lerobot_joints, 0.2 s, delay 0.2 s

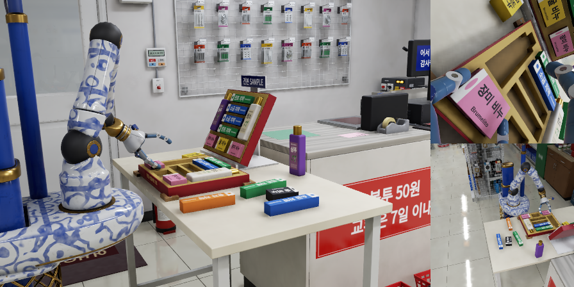R joints -28 21 41 138 86 -57 25, 374 273 73, 76 -1 -65, 32 -86 39, 108, tips 0 -55 146, 62 36 147, -51 31 146. Torso joints 439. Base. Camera -121 -1211 436, 44 88 -20, 89 -45 -3
{"j1.pos": -28.5, "j2.pos": 20.7, "j3.pos": 41.0, "j4.pos": 138.4, "j5.pos": 86.5, "j6.pos": -57.1, "j7.pos": 24.5, "grip.pos": 76, "thumb_x.pos": 0.0, "thumb_y.pos": -55.3, "thumb_z.pos": 145.8, "index_x.pos": 62.0, "index_y.pos": 36.0, "index_z.pos": 146.9, "middle_x.pos": -50.9, "middle_y.pos": 30.6, "middle_z.pos": 146.1, "t1.pos": 438.8, "forward.pos": 0.0, "left.pos": 0.0, "turn_left.pos": 0.0}

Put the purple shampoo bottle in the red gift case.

{"j1.pos": -27.4, "j2.pos": 17.0, "j3.pos": 41.9, "j4.pos": 137.9, "j5.pos": 90.1, "j6.pos": -55.4, "j7.pos": 20.4, "grip.pos": 81, "thumb_x.pos": 0.0, "thumb_y.pos": -62.8, "thumb_z.pos": 146.7, "index_x.pos": 60.7, "index_y.pos": 35.2, "index_z.pos": 146.8, "middle_x.pos": -56.3, "middle_y.pos": 33.0, "middle_z.pos": 146.1, "t1.pos": 438.8, "forward.pos": 0.0, "left.pos": 0.0, "turn_left.pos": 0.0}
